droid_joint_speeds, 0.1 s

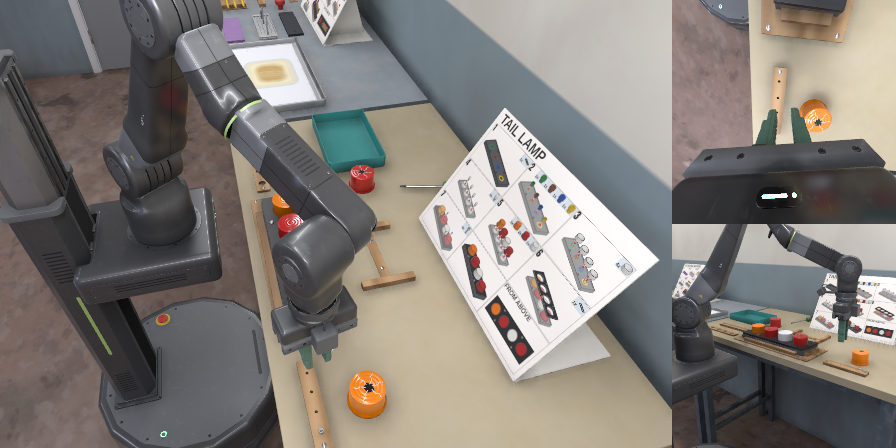R joints 57 41 73 0 66 23, 308 -497 106, 0 1 -100, 98 18 0, 20. Torso joints 446. Base. Camera 236 -892 760, 18 70 -69, 97 -25 0

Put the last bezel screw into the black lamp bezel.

[0.22, 0.41, -0.56, 0.02, 0.18, -0.83, 0.82, 0.000, 0.000, 0.000, 0.00]
